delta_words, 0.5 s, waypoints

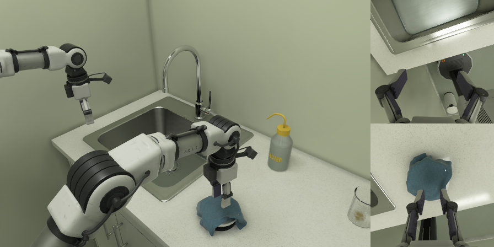R 70 625 584, 0 100 0, 48 0 -88, 32. L -364 524 882, 0 100 0, 42 0 -91, 96. Camera 1632, -3 54 84, 100 5 0

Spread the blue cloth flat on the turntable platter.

R left 9 down 45 away 21 cw 2 L right 0 tipaway 0
